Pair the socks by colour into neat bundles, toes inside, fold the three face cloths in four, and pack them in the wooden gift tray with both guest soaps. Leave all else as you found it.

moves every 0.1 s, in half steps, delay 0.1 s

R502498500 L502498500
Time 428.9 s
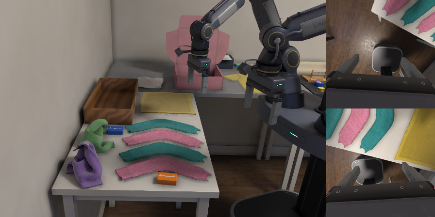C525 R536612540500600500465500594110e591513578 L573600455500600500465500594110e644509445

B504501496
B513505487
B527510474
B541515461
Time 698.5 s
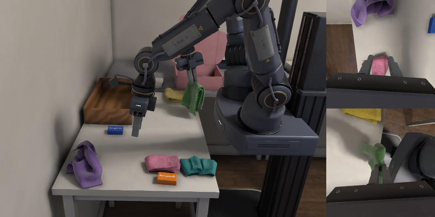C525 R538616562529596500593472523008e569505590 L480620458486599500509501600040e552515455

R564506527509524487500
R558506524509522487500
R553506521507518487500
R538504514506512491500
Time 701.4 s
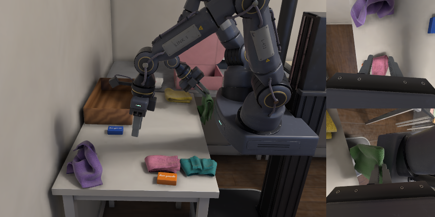C525 R553632569574568500568426500007e537520575 L480619458486599500509501600040e552515455

R492540500499500504500
R480536500500500512500
R467530502501500516500
R459522502501500516500
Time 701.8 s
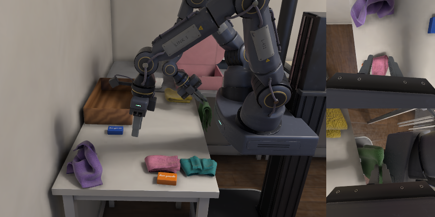C525 R550641568572570500570428500007e531525573 L480620458486599500509501600040e552515455

R457516502499500516500
R455512501499500514500
R455508501500500512500
R457506502500500508500
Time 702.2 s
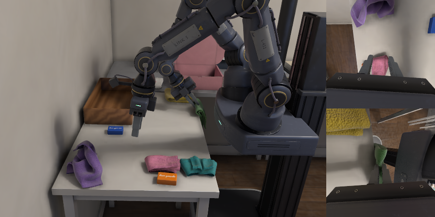C525 R541645569563577500577437500007e530526572 L480619458486599500509501600040e552515455

R457504502501500506500
R457504502
R455504499499500504500
R457504500499500504500
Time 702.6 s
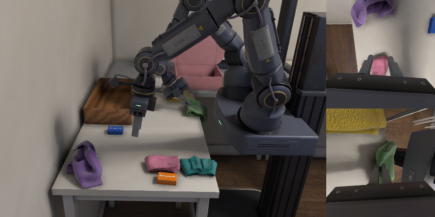C525 R532646569560580500580440500007e528528572 L480620458486599500509501600040e552515455

R457504502
R457504502
R455504501500500502500
R457502500
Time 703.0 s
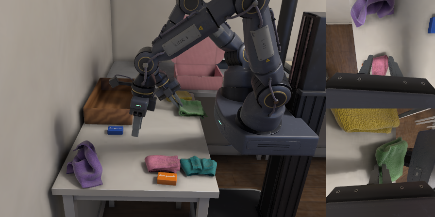C525 R522647569559581500581441500007e525531571 L480620458486599500509501600040e552515455

R457502502
R461500500
R469500502
R478500500
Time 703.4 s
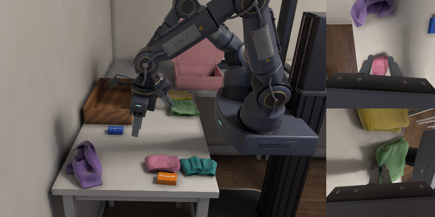C525 R513648569559581500581441500007e522535571 L480620458486599500509501600040e552515455

R485500501
hold
hold
R502500500
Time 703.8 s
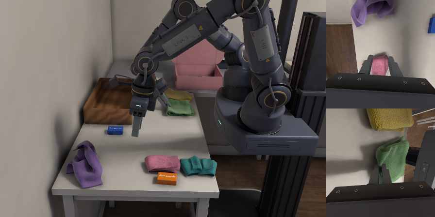C525 R509648569559581500581441500007e521537571 L480620458486599500509501600040e552515455

hold
hold
R500500500500500502507
hold
hold
R502498500
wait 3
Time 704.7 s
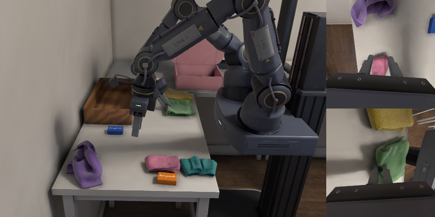C525 R509648568559581500581441500014e521537571 L480620458486599500509501600040e552515455

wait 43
R502498502500500500508
R500496502
R496494501500500500514
R494494501
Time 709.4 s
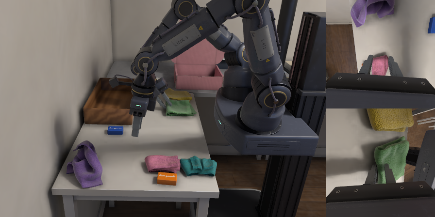C525 R509647569559581500581441500027e521536571 L480620458486599500509501600040e552515455

R494494501
R492492500
R484486501502500502500
R473478501501500504500
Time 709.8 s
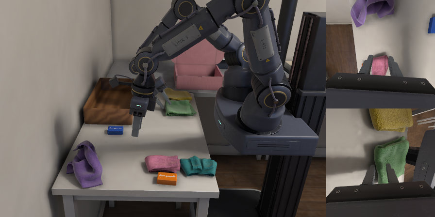C525 R507646568559581500581441500028e521536571 L480620458486599500509501600040e552515455

R467466500498500510500
R468454498497500516500
R475448495494502521500
R483452493489504524500
